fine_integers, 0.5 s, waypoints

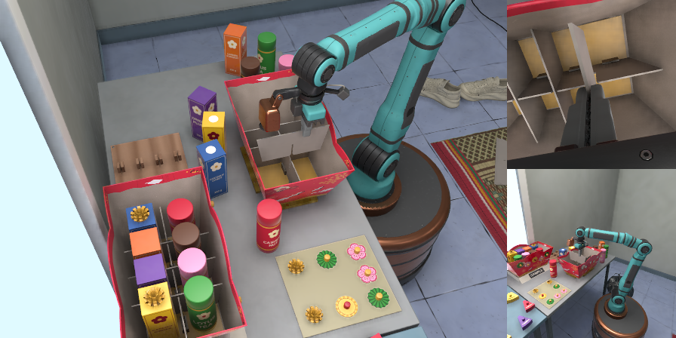R 482 46 198, 0 0 -100, 34 94 0, 2. Base. Camera 1160 734 1188, -38 -51 -77, -81 59 1
48238,4580,19775,5394,30939,-58,174,0,0,0

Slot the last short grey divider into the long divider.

48109,4390,13509,5410,30898,-49,0,8,0,0
